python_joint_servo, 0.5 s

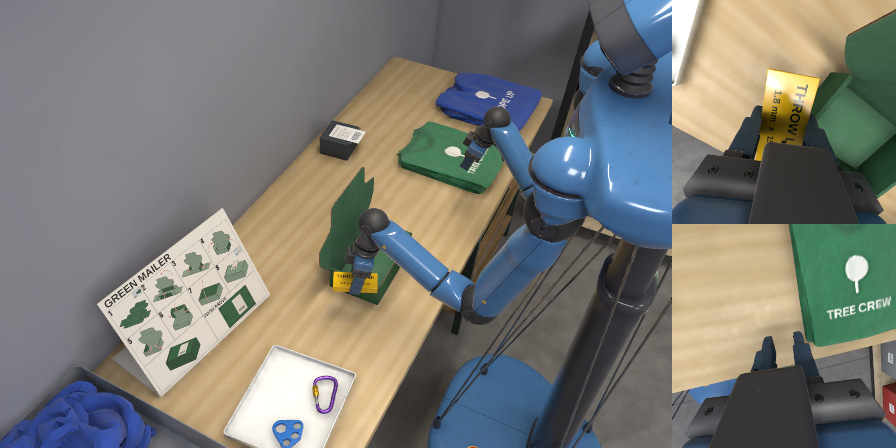R joints 29 -5 129 0 -102 -29, 403 -395 964, 32 -18 -93, -3 -98 18, 26. L joints -8 9 104 -6 -105 31, 512 177 912, 16 8 -98, 43 -90 -1, 54. Torso joints 727. Base. Camera 37 1213 2230, 33 -64 -70, -88 -47 1
right.servo_j([0.505, -0.091, 2.250, -0.002, -1.789, -0.508])
right.gripper.move(0.026)
left.servo_j([-0.141, 0.163, 1.817, -0.106, -1.834, 0.547])
left.gripper.move(0.054)
torso.move(0.727)
base.move(0.000, 0.000, 0.000)

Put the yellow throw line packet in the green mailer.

right.servo_j([0.506, -0.090, 2.249, -0.001, -1.788, -0.508])
left.servo_j([-0.451, 0.306, 1.601, -0.094, -1.767, 0.560])
left.gripper.move(0.044)
